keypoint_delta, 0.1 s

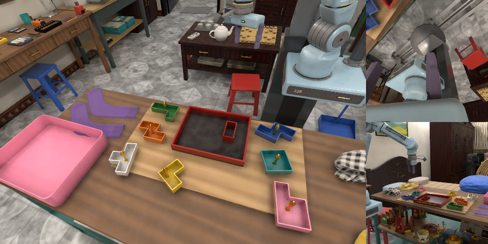R 176 322 703, -1 100 -7, -64 5 77, 72. Base. Camera 625, -6 72 69, 100 8 0

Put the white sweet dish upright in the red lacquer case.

R499500500500501501500501501 B500476500
